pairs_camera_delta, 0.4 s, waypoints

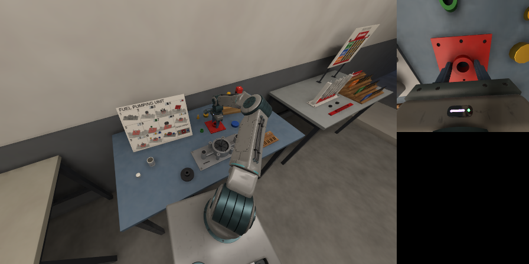R 132 -62 1035, 0 66 75, -38 -70 61, 54. Base. Camera 759, 0 -66 -75

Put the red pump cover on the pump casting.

position x=+0 y=-5 z=-6 rotation rx=+0.0 ry=+0.7 rz=+0.8 grip=-16
